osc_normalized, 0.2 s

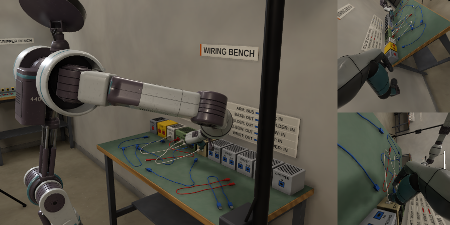R 707 -80 91, 57 42 -71, -58 81 2, 14, tips 22 34 153, 23 83 155, 8 54 93. L 654 752 206, 37 10 -92, -27 96 -1, 15, tips 25 -34 133, 26 -83 135, 8 -54 93. Base. Camera -370 -1276 739, 58 77 -27, 80 -60 -2

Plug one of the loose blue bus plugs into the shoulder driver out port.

[-0.013, 0.011, -0.094, 0.000, 0.000, -0.021, 0.76, 0.000, 0.000, 0.000, 0.000, 0.000, 0.000, 0.000, 0.000, 0.000, 0.000, 0.000, 0.000, 0.000, 0.000, 0.000, 0.75, 0.000, 0.000, 0.000, 0.000, 0.000, 0.000, 0.000, 0.000, 0.000, 0.000, 0.000, 0.000]
